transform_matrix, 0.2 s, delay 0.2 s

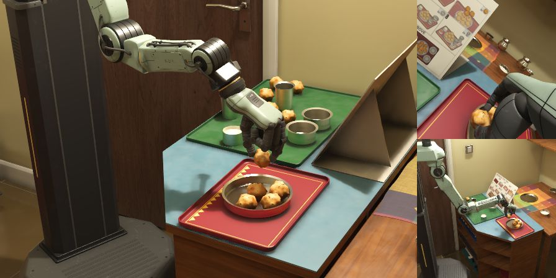R 689 128 96, -1 0 -100, 91 41 -1, 20, tips 20 28 148, 20 81 150, 8 53 81, -13 50 73. Camera 1797 -844 861, -72 53 -44, 60 80 -3
matrix: -0.411 0.912 -0.007 0.689 0.912 0.411 -0.001 0.128 0.002 -0.007 -1.000 0.096; gripper: 0.020; thumb: 0.020 0.028 0.148; index: 0.020 0.081 0.150; middle: 0.008 0.053 0.081; ring: -0.013 0.050 0.073

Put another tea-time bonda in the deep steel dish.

matrix: -0.450 0.893 -0.007 0.716 0.893 0.450 -0.002 0.119 0.002 -0.007 -1.000 0.056; gripper: 0.006; thumb: 0.020 0.031 0.148; index: 0.020 0.078 0.149; ring: -0.013 0.050 0.072
